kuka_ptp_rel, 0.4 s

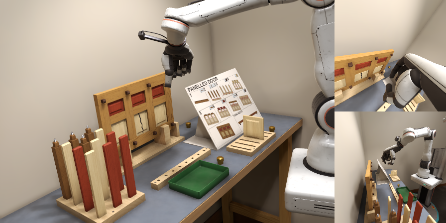R joints -8 2 101 -66 78 78, 628 -66 319, 21 -2 -98, 28 -96 8, 10, tips 24 43 154, 25 87 156, 9 62 104, -14 57 93, -30 55 84. Torso joints 471. Base. Camera 99 1050 610, 42 -85 -30, -91 -41 -11

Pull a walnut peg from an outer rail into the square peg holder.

PTP_REL {A1 -12.40, A2 13.74, A3 -9.62, A4 -13.24, A5 11.06, A6 35.50}
GRIP(9.3)
SET_index({index_x -0.2, index_y 1.5, index_z 0.2})
SET_middle({middle_x 0.0, middle_y 0.9, middle_z 0.9})
SET_little({little_x -0.1, little_y 0.1, little_z 0.9})
